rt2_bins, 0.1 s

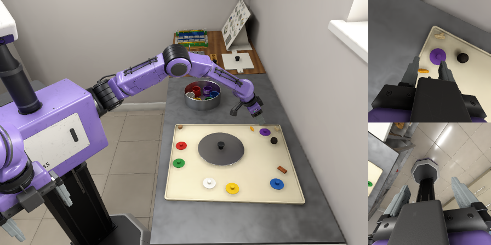R 401 -137 369, 0 0 -100, 0 -100 0, 94. L 440 767 79, 28 39 -88, 81 -59 0, 45. Base. Camera 840 -132 857, -54 54 -64, 74 67 -6

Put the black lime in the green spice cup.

0 128 128 128 128 128 128 0 145 123 126 131 125 121 133 128 128 128
